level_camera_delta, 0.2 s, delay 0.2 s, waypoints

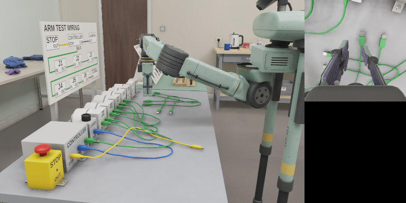R -24 316 1260, 0 100 -1, -5 1 100, 30. Base. Camera 398, 0 28 96, 100 0 0

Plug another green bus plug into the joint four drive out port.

R510512522501498500500 B500500500
